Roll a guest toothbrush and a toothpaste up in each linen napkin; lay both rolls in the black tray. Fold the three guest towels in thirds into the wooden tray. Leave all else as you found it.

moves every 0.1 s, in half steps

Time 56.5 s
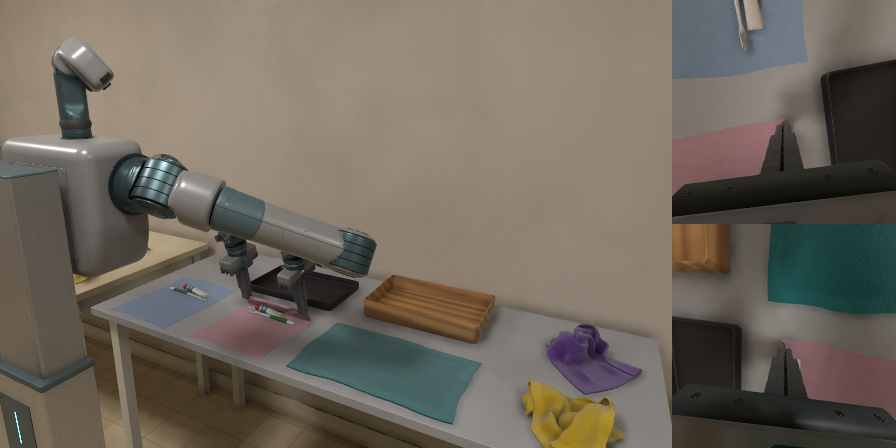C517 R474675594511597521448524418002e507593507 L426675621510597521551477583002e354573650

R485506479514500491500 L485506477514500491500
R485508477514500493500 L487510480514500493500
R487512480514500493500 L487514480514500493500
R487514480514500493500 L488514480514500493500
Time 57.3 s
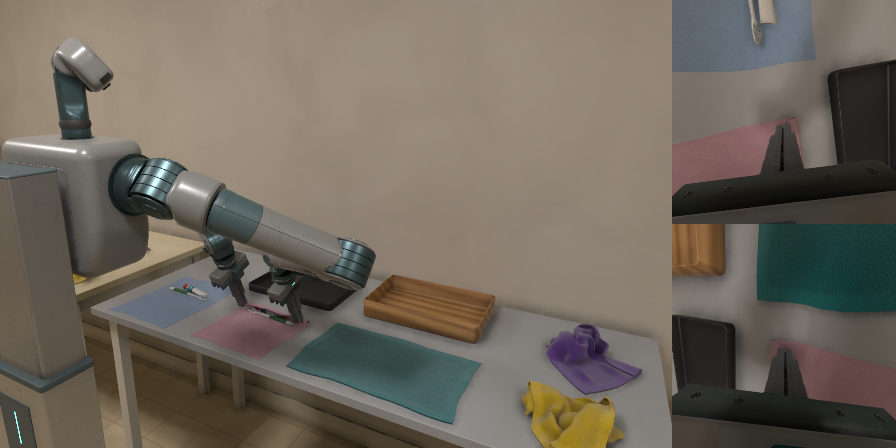C517 R471678588517593533451537421002e506596498 L423678616517593533549463579002e358578648

L496500499
hold
hold
R496498494503500499500 L496498494503500499500
R492500488 L491500490
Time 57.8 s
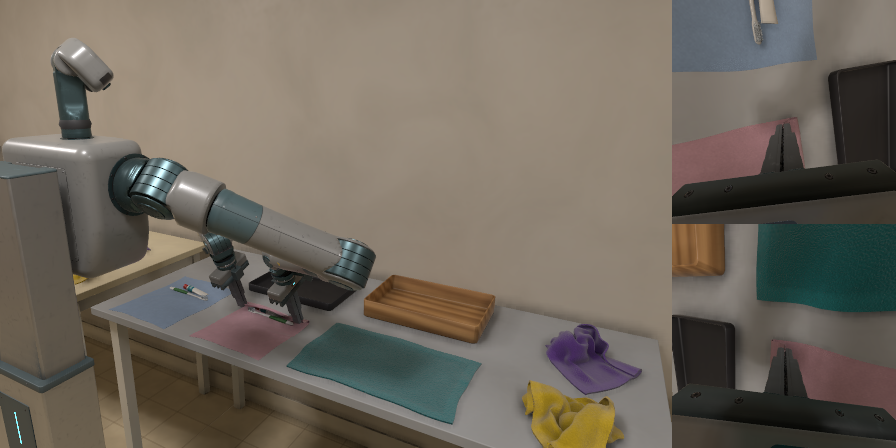C517 R471678588518593533451537422002e506596498 L423679616517593533549463579002e358578647

R488502480503500497500 L488500482503500497500
R486502475505500498500 L485502477503500497500
R486502475 L485502477503500497500
R489502479 L487502480505500498500
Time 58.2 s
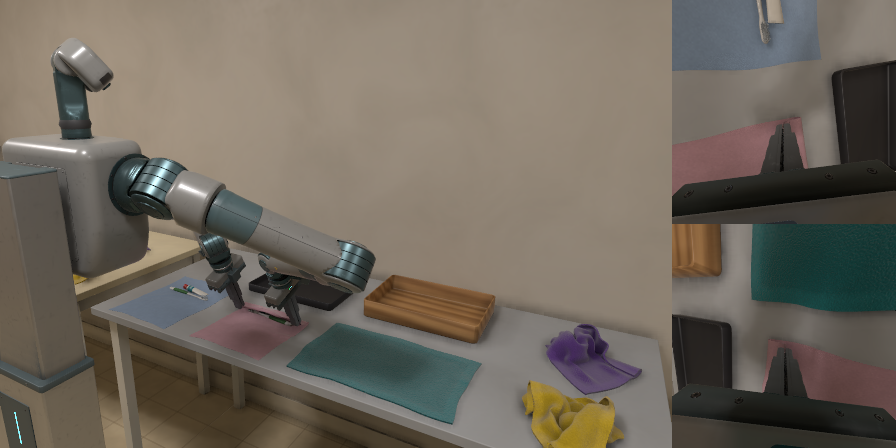C517 R470679585518592535451540423002e506597495 L421679613518592535549461578002e358579647

R493500486503500499500
hold
L496498499500500500500
L496498499
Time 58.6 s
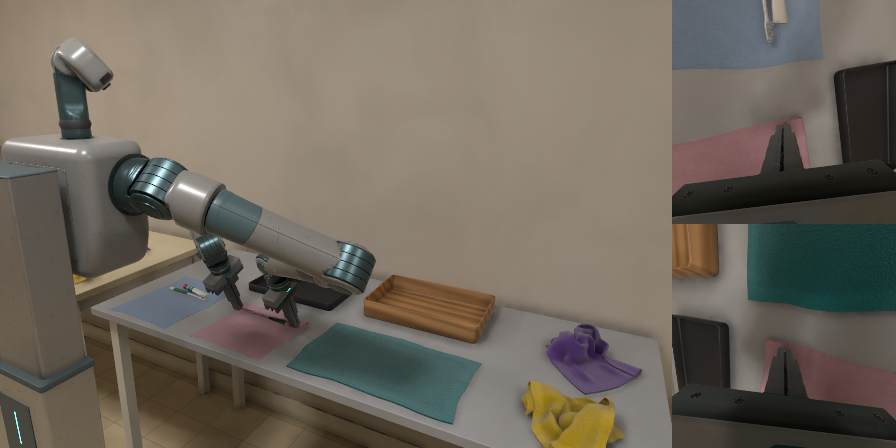C517 R469679583519591536451541423002e506597493 L420679611519591536549459577002e359580646

hold
hold
R497496497500500500510 L497496497500500500510
R495494496500500500514 L495494496500500500514
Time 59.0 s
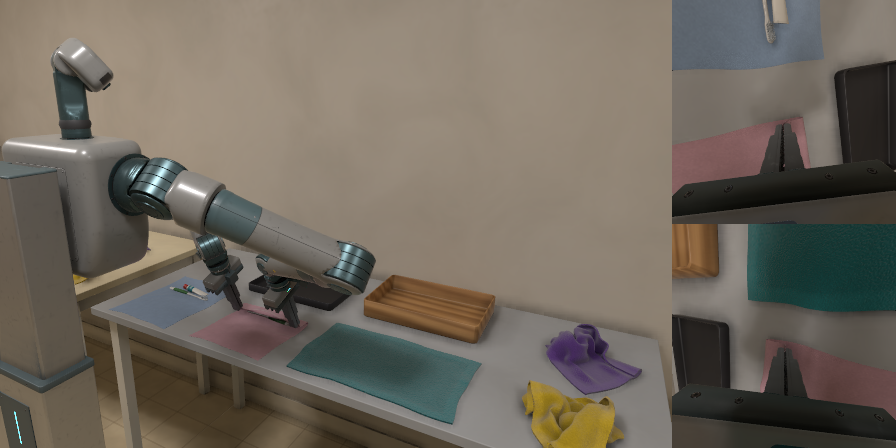C517 R469679583519591536451541423002e506597493 L420679611519592536549460578012e359580646

R494490493 L494492493
R493488491501500498503 L493488491500500500503
R490482487 L490482487
R489478485500500500503 L490476483500500500503
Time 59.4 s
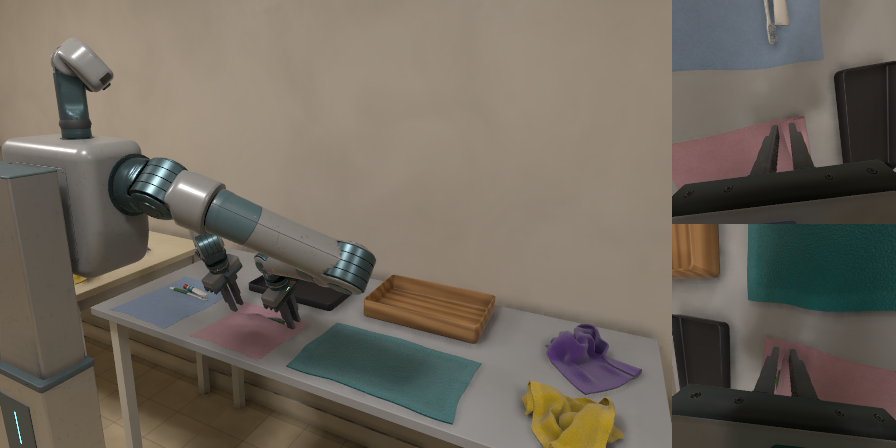C517 R468678582519591536451541423019e506596493 L419678610519592536549460578019e359580646

R488472480 L488472480
R488468480 L488470480
R488470480 L490470481e510482497
R491474486 L491476486e510482497
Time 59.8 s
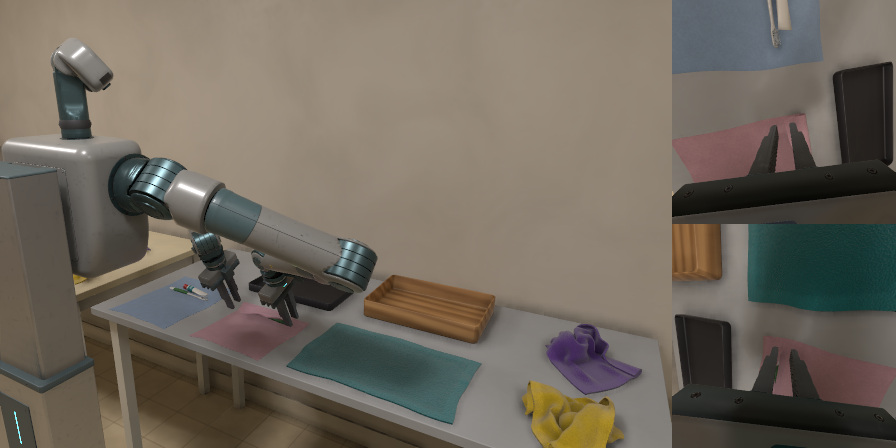C517 R467674579519591536451541423022e506594491 L418673607519592536549460578022e360577646

R493484491 L493484491
R495490496500500500503 L493492495500500500503
hold
hold
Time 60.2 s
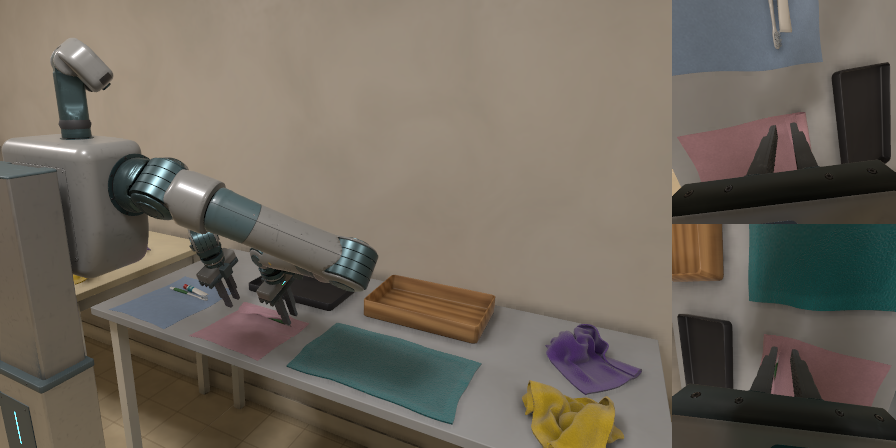C517 R466672578519591536451541423025e507593490 L417672606519592536549460578025e361576646

hold
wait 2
R487500484493500502500e504494506 L489500485495500502500
R475504466487500506500 L475504466487498506500
R455508439477500510500 L456508437477496510500
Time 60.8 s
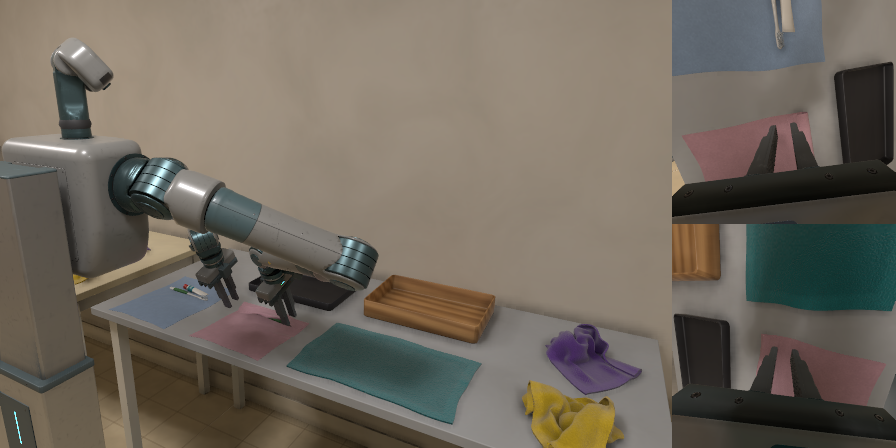C517 R465672576518592534451538422025e507593491 L416672604517593534549462579025e361576646

R439512416470500516500 L439512414468494515500
R428514399462500519500 L432514396463494518500
R425514391461500521500 L427516390460494519500
R431514402465500518500 L434518401465496518500e483540500
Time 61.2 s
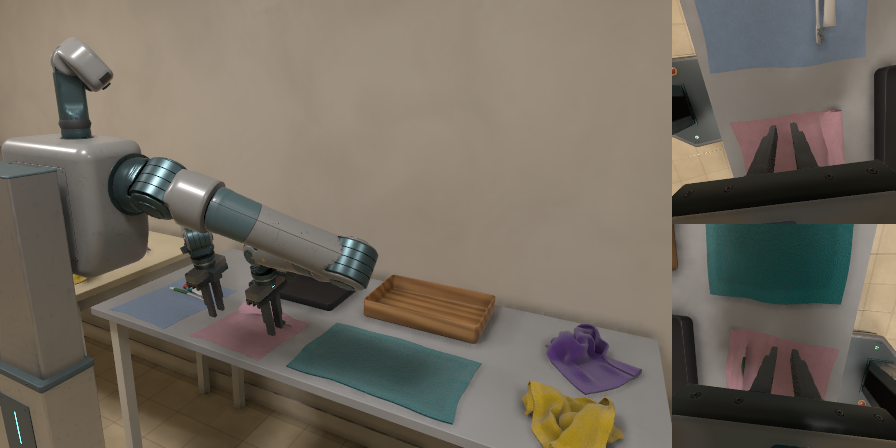C517 R455674562509598517448519417025e507593491 L406674589508598516549482585025e358582646

R442516417470500516500 L444518420471496514500e486534499
R460518443479500511500 L460518443480498512500e490528498
R474520462 L474520462487498506500e493526495
R482522476492500503500 L482524476492500503500
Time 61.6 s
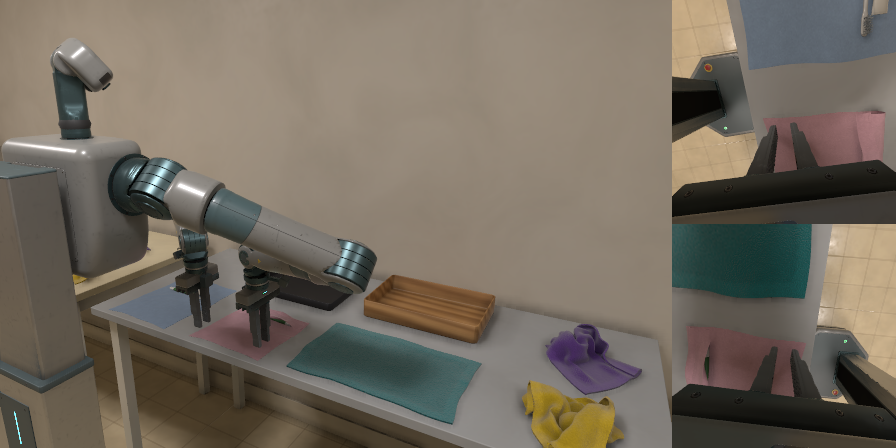C517 R448677551502600503447504415025e506595490 L399677578501600503548497588025e356587646

R486526481495500502500 L488526482495500502500
R489526485e497506503 L489526485
R492526488497500501500 L492526488497500501500
R494520493 L493520491
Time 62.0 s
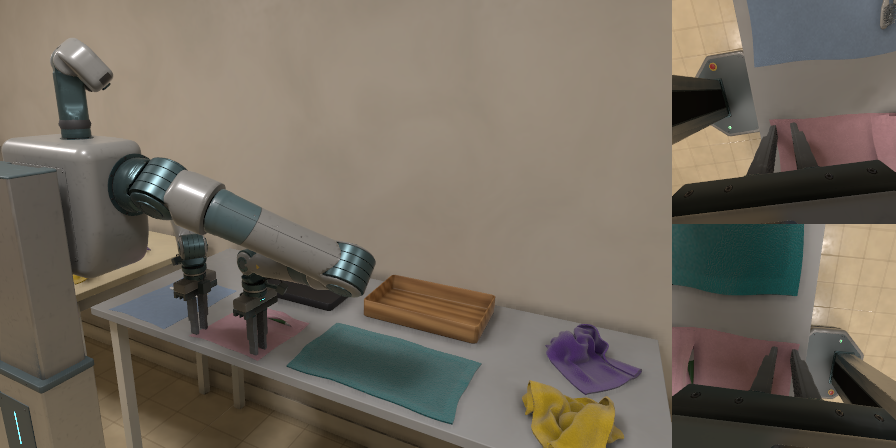C517 R446682548501600501447501415025e505596490 L398682576500600501548499588025e355591645

R494514493 L495516496
hold
L496504499
R498500499
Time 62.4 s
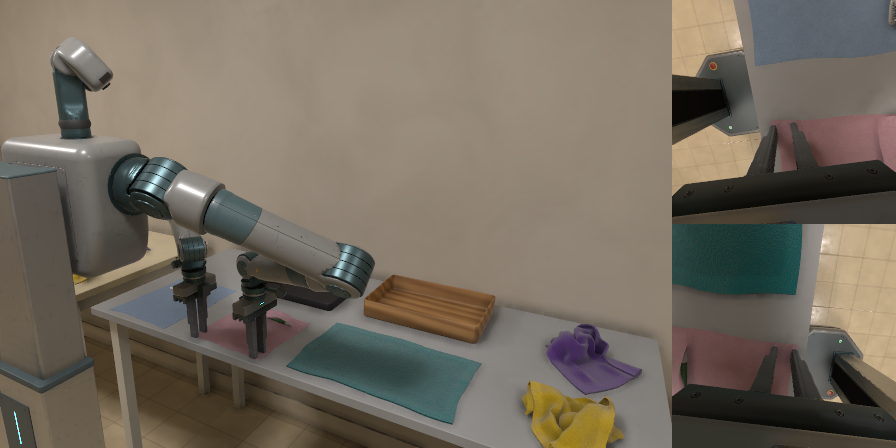C517 R446684548500600500447500415025e505597490 L397684575500600500548500588025e355592644

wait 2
R499500502 L497502501
R500500504500500500494 L499502504500500500494
R502500505 L500502504
R502500507500500500494 L502502507500500500494
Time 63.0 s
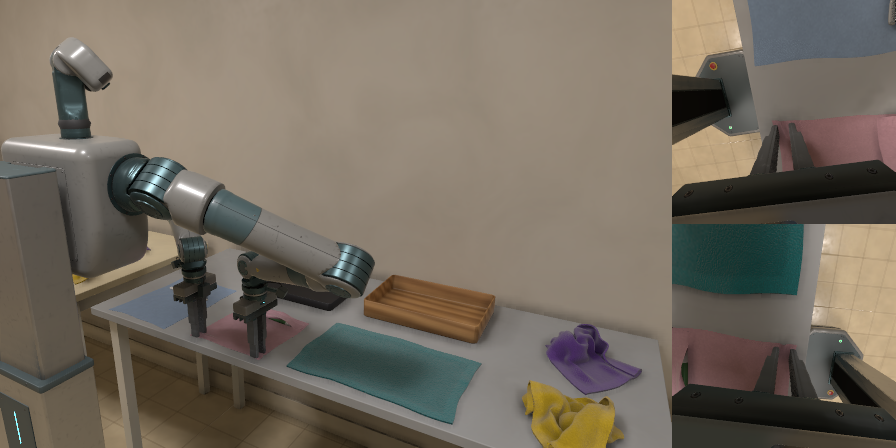C517 R446684548500600500447500415015e505597491 L398684576500600500548500588015e355592645

hold
R500500504500500500497 L502502507500500500497
R500500504
R500500504500500500497 L500502506500500500497
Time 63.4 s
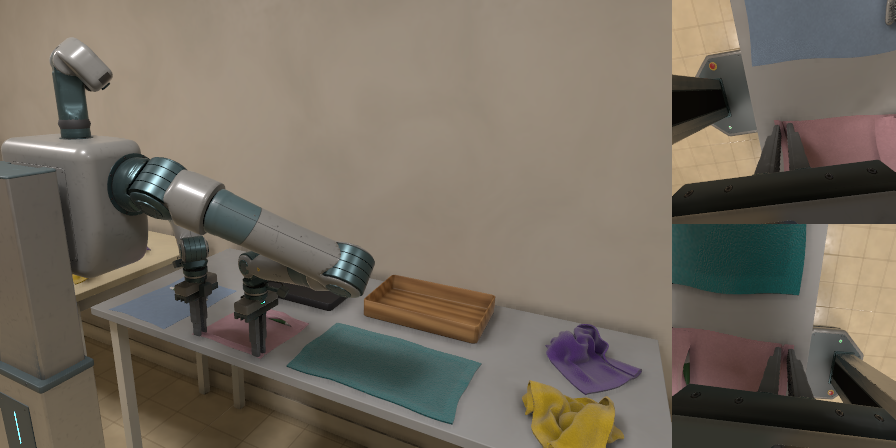C517 R447684549500600500447500415008e505597491 L398684576500600500548500588008e354592645

R502500505 L500502506
R502500505500500500497 L500502506500500500497
R500500504
R500500504500500500505 L499502504502500501505
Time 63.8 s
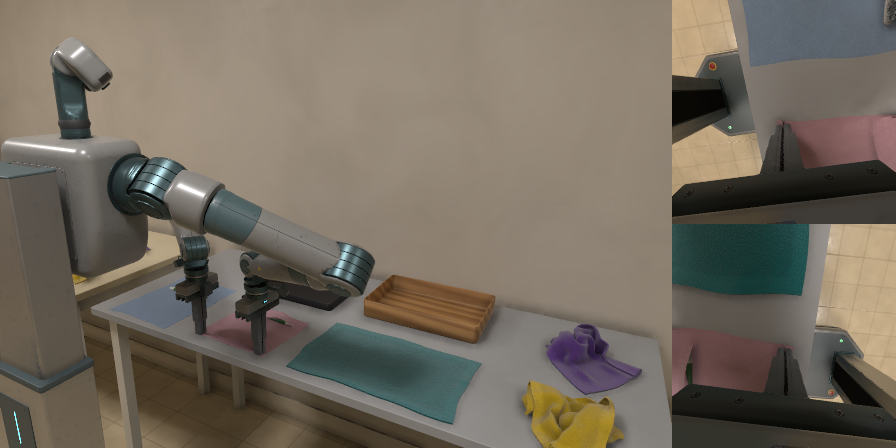C517 R447684550500600500447500415002e505597491 L398684577500600499548501588003e354592645

L499502504
hold
hold
R498500499501500498495 L497502501500500500495
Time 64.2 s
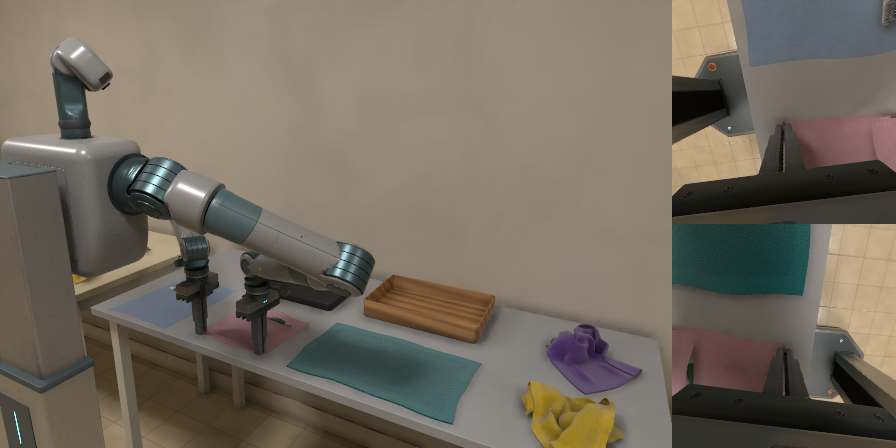C517 R447684550499600500447500415004e505597492 L399684577499600500548500588003e354591645

hold
hold
hold
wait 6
R497486501 L499488504
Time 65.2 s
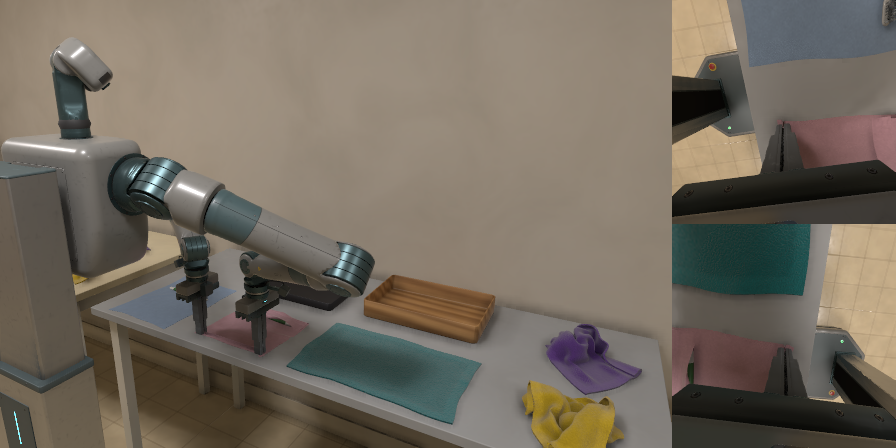C517 R447684550500600500447500415002e505597492 L399684577500600500548500588002e354591645

R500472504 L500474506
R502452507 L503454510
R504440510 L504440512
R507436514 L505436515
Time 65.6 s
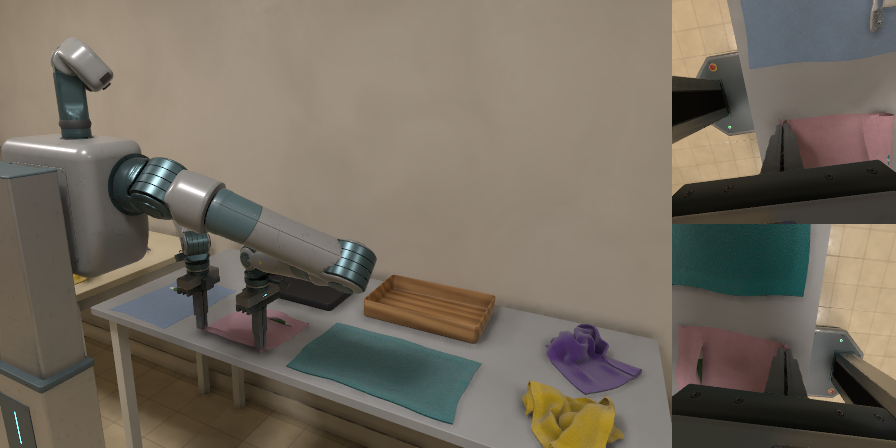C517 R448678551500600501447501415002e506595492 L399678579500600500548500588002e354588647

R508438518 L508438518
R512442524 L510440523
R515444527 L515442527
R517444533 L517444533
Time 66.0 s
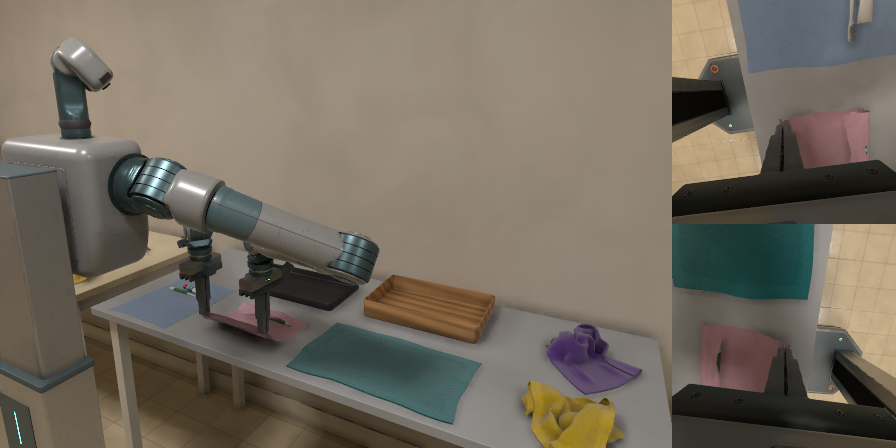C517 R450668555500600501447500415002e508591494 L401668582500600500548500588002e354580649

R520446536 L520448536e493448517
R521450539 L521452540
R522454541 L524454542
R525456544 L525458544
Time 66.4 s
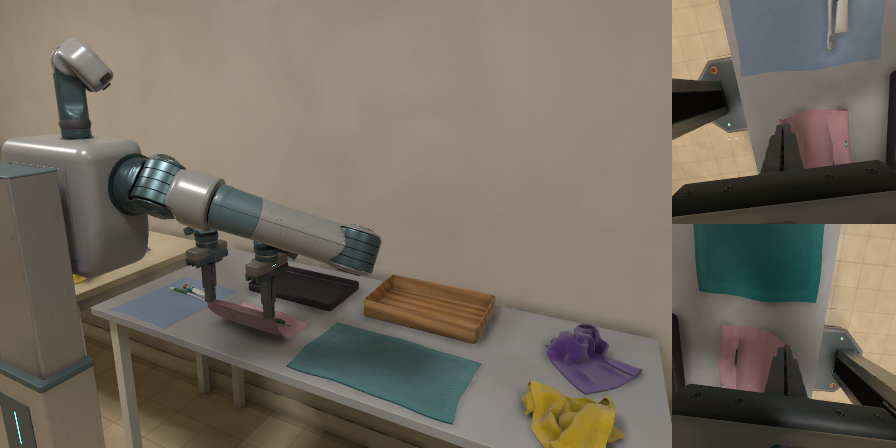C517 R453660561500600500447500415002e509587498 L405661588499600500548500588002e352573652

R527460547 L526460549
R529460552e506478533 L529462552
R532462556 L531462557
R534466561 L532466560
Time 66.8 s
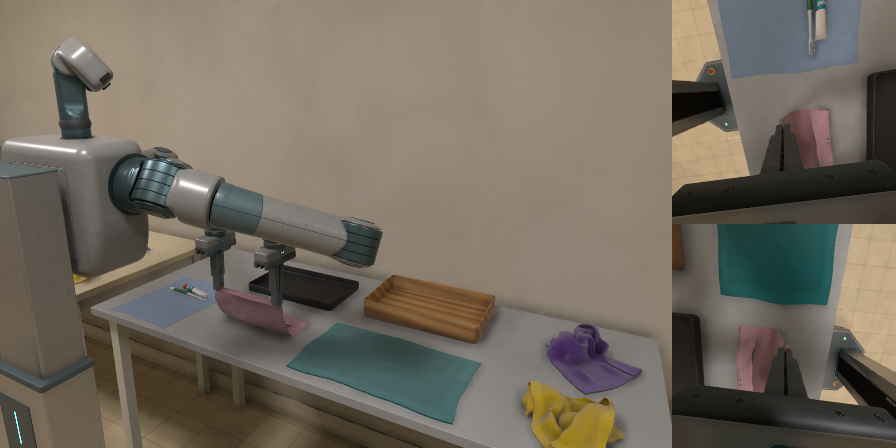C517 R458654569500600500447500415002e510584502 L410654597499600500548501587002e350567654

R535470563 L533470563
R535476563 L533476563
R535482563 L535482563
R535490563 L535490563
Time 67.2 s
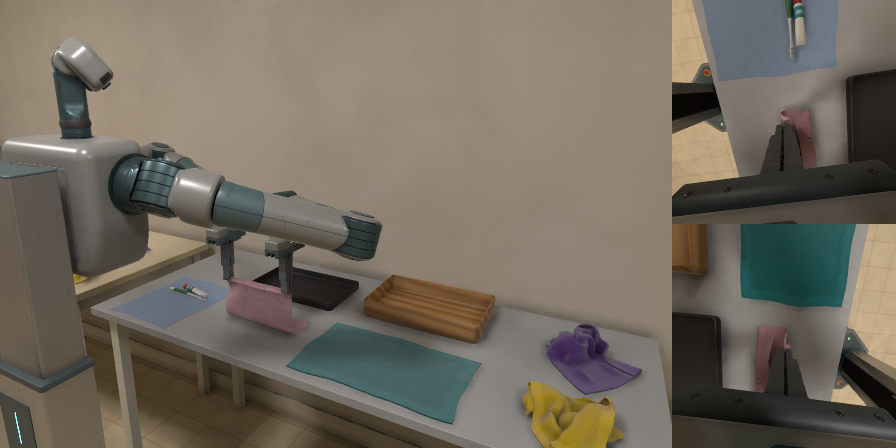C517 R464650580500600500447500415002e510583508 L416650607499600500548501588002e348564655

R535498563 L535498563
R537504564 L534506565
R536510566 L536512566
R536516566 L536518566
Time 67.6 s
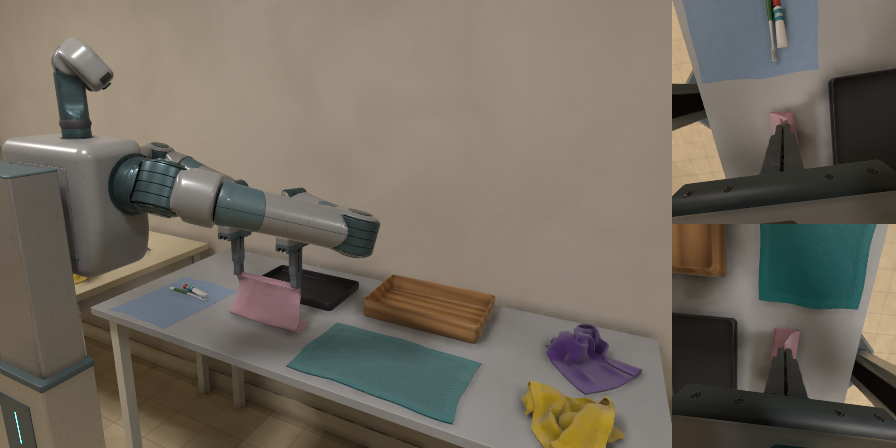C517 R470651590500600500447500415002e510584515 L422651618499600500548501588002e348564655

R537520564 L534520565
R534522561 L533522563
R533524558 L532524560
R532530556 L529530557
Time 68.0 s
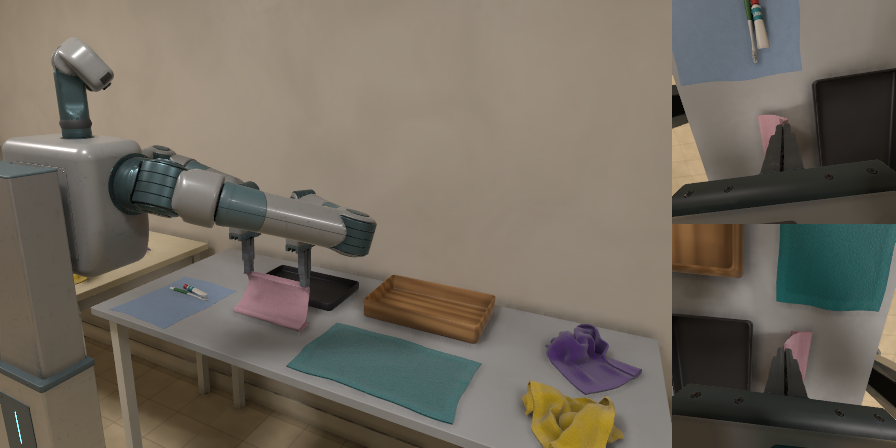C517 R476655600500600500447500415002e508586521 L428655628499600499548501588002e350567654

R530536555 L530536555
R530544555 L528546554
R531550553 L528550554
R528554550 L527554552
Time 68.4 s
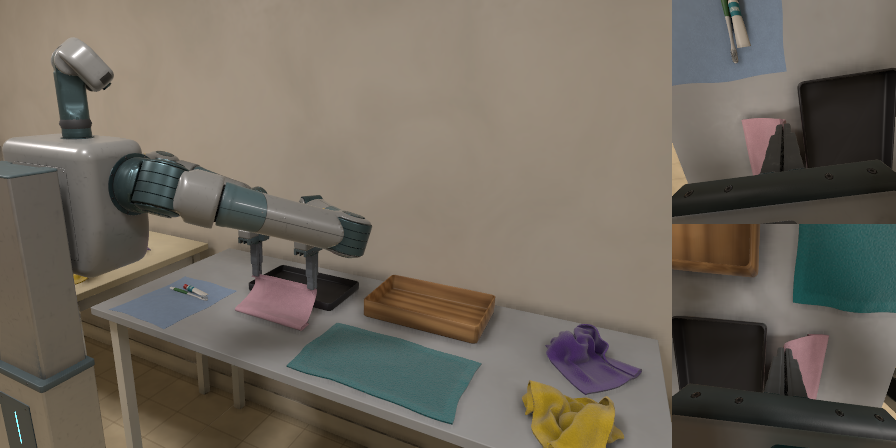C517 R482661609500600500447500415002e506589528 L433662637499600499548501588002e352571652

R525552544 L523552546
R519542533 L518542535
R514530525 L512532524
R507516514
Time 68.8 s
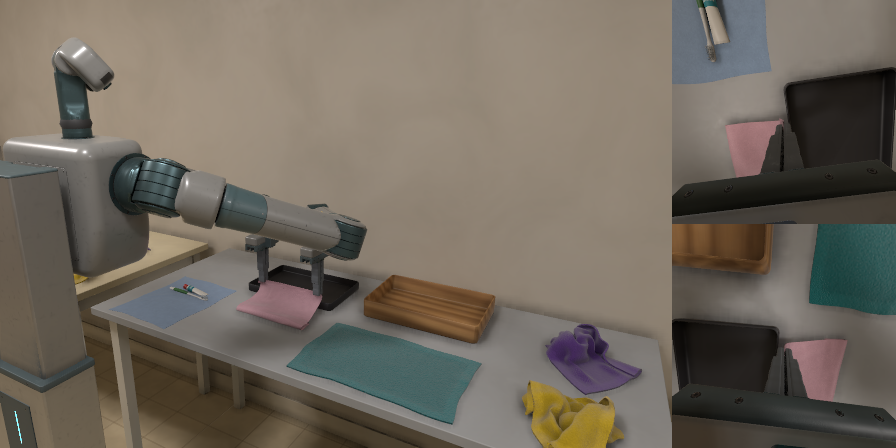C517 R485669616500600500447500415002e503592533 L437670643499600500548501588002e356576649

L500506506
hold
hold
hold
R499498502 L499498504
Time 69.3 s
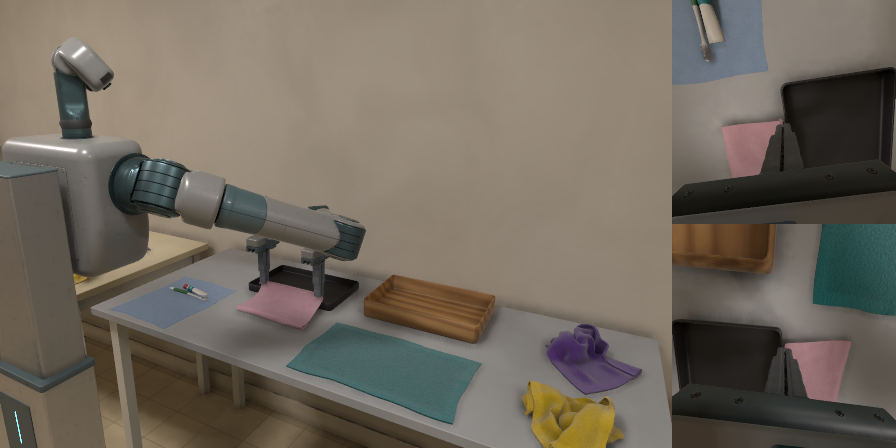C517 R486670617500600500447500415002e503593533 L437671644500600500548500588002e356577649

R502498507 L502498507
R504498512 L504498512
R507496516 L507498516
R507496516 L507498516
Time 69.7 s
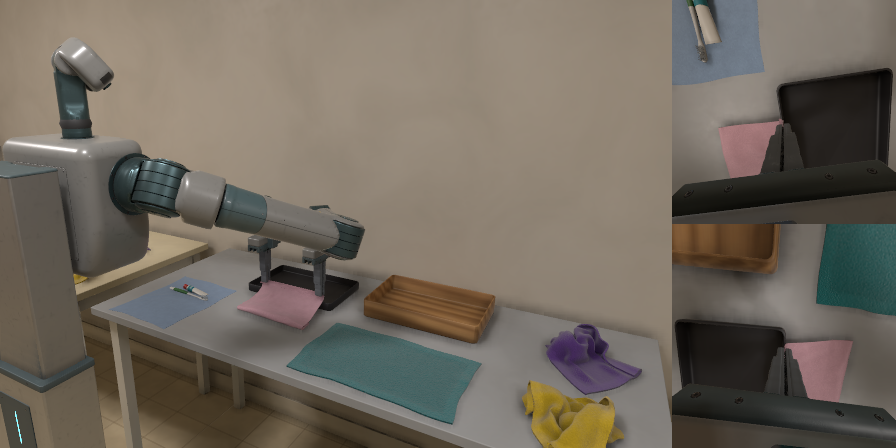C517 R487671619500600500447500415002e502593535 L438671646500600500548500588002e357577648

R506496513 L506498513
R503496508
hold
hold
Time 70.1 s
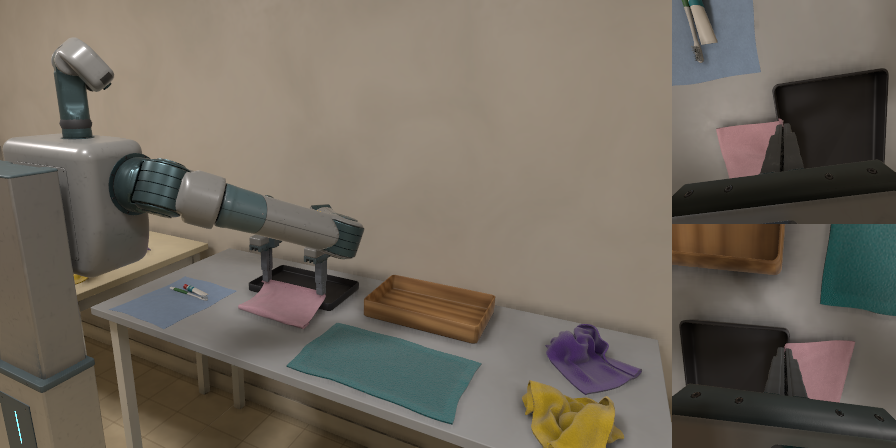C517 R488670620500600500447500415002e502592536 L439671648500600500548500588002e358578648

R498498499
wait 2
R494500493 L494500493
R490502487 L490502487
R485504477 L485504479
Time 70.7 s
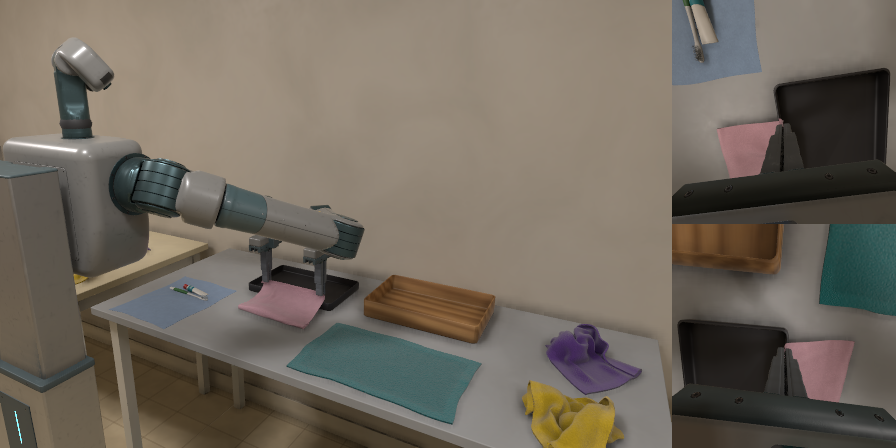C517 R487671619500600500447500415002e502593536 L439671647500600500548500588002e357578648

R484508470 L481508471
R483510467 L481512467
R484514470 L482516469
R485522477 L484524476
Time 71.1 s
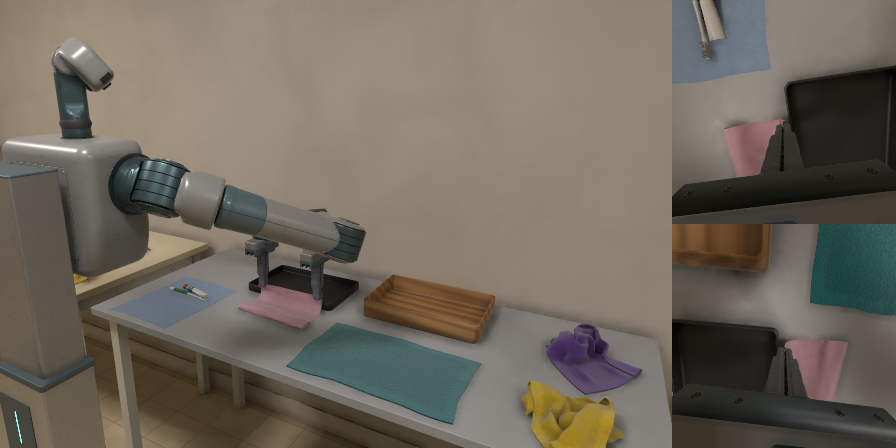C517 R485673615500600501447501415002e503594532 L436673642500600500548500588002e356579649

R488530482 L486530481
R490534487 L490534487
R493532491e497508503 L491530490
R496522494e497506503 L494522493
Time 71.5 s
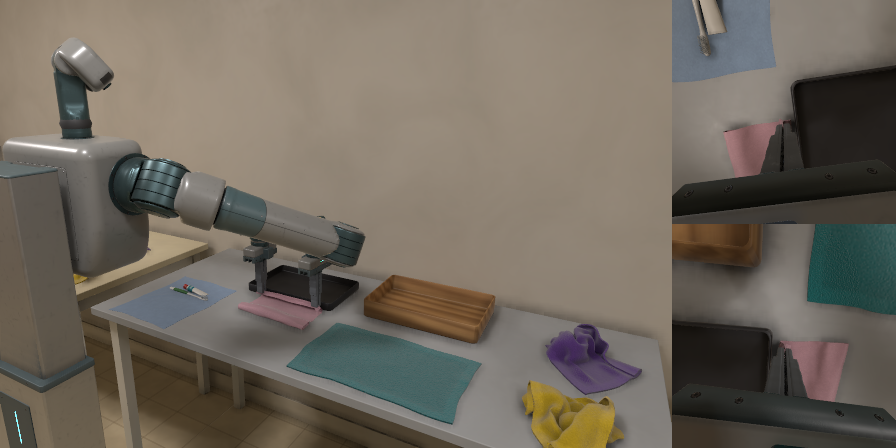C517 R484679613500600500447500415002e502596531 L435679640499600500548500588002e355582648

hold
hold
hold
hold
R498498499500500500510 L498498499500500500510
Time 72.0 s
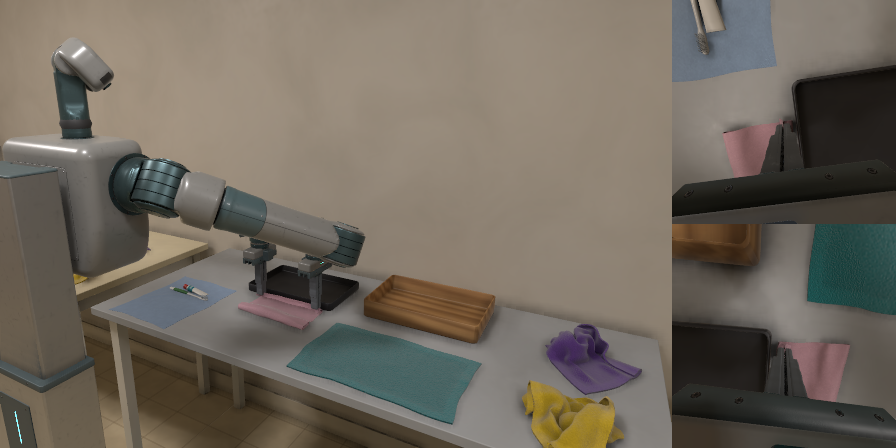C517 R484679613500600500447500415002e502596531 L435680640500600500548500588002e355583648

R498498499500500500506 L498498499500500500506
hold
hold
R496496499500500500507 L496496499500500500506
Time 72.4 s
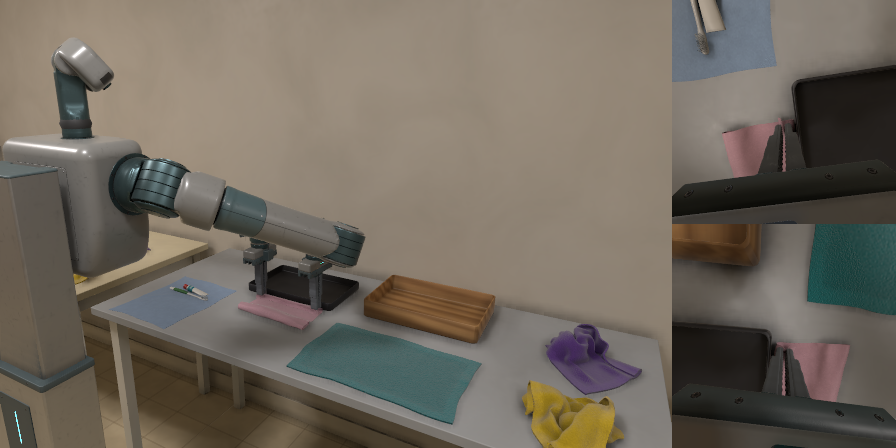C517 R484680613500600500447500415006e502596531 L435680640499600500548500588006e355583648

hold
hold
hold
R498488499500500500504 L496490500501500498504
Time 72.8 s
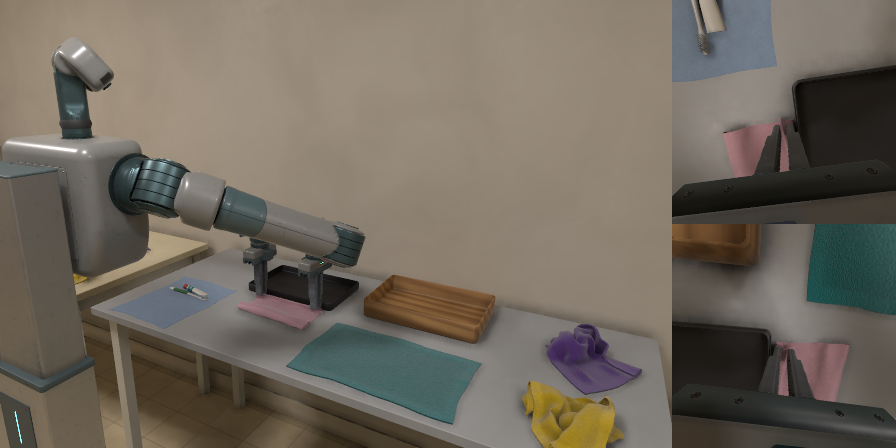C517 R484679612500600500447500415017e502596531 L435680640499600500548500588016e355583648

R497472497 L494474500
R495456496500500500504 L487458499500500500504
R494448493 L481448499500500500500
R487454490500500500507 L473450498
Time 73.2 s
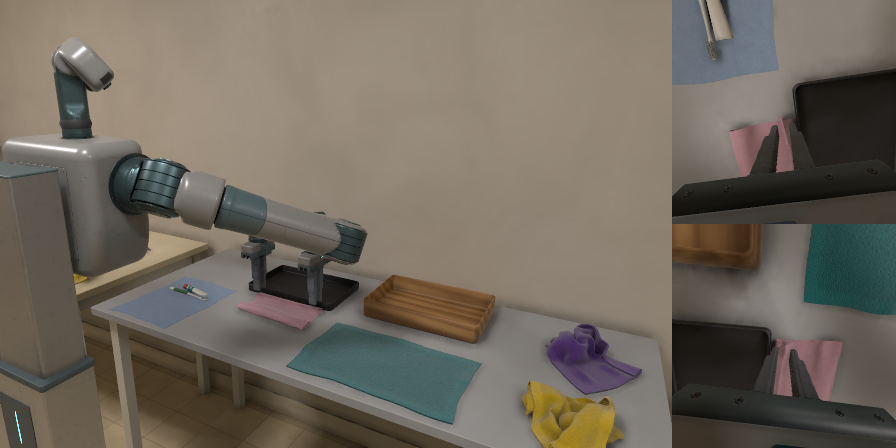C517 R483673612500600500447500415028e503594530 L433674640500600500548500588020e353579650

R477470489 L461462500
R457486489500498500508 L446474500e459476527
R435496489 L432482499
R413500491498498499508 L416486499
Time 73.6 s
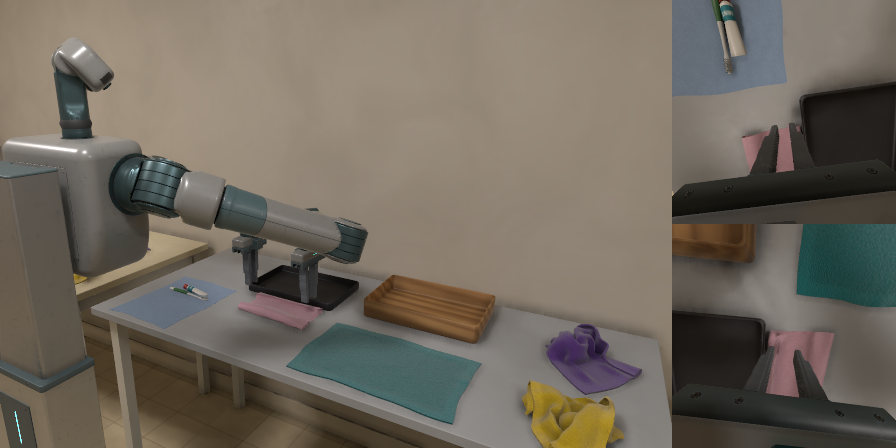C517 R477671610500600501448500415044e504593529 L425669640500600500548500588020e347575654

R393502492 L404486499
R383502492500498500507 L397490498
R381504492500496500500 L395490499
R383504492500496500508 L401492500
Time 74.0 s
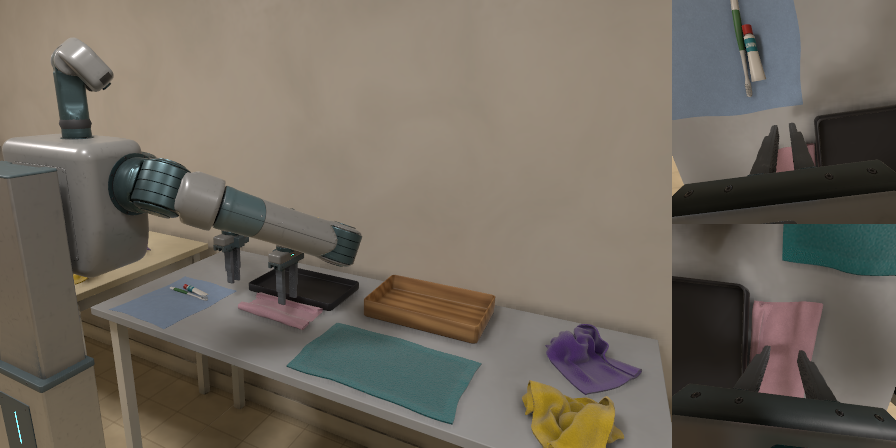C517 R459672609500600500449500414059e501597534 L409668640500600501548499588020e333572660

R393504494 L408492498
R409502496500498500508 L423494498
R430500498 L441496498
R454500497 L462498498
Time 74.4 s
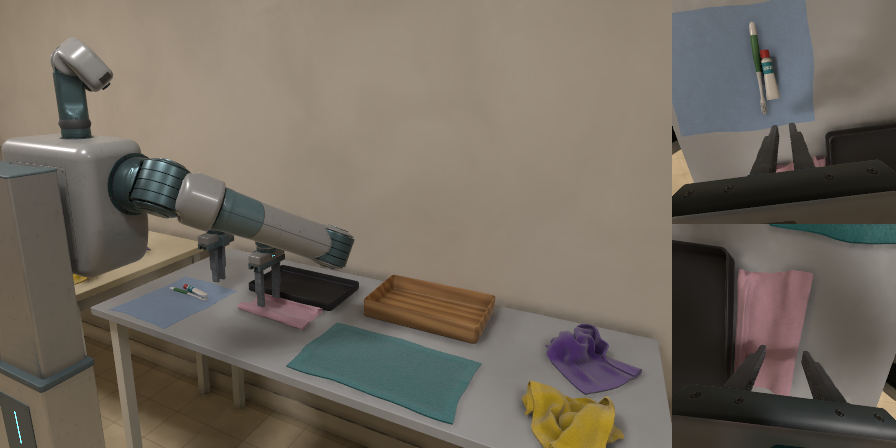C517 R445672609500600500450501414067e496601540 L398667640500600500548500588020e322571663

L479498498
hold
hold
hold
R496502499
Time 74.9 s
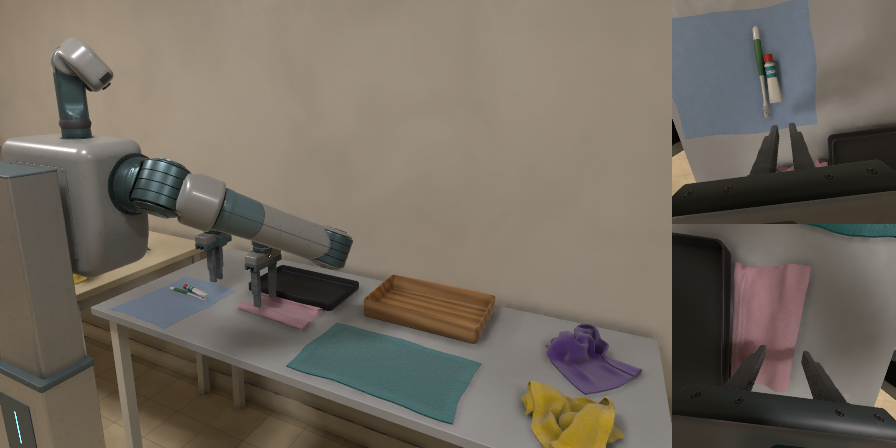C517 R443672608500600500450500414067e495602542 L396667640500600500548500588020e320571664

R496506499500500500497
R497516497
R497524497
R498530495
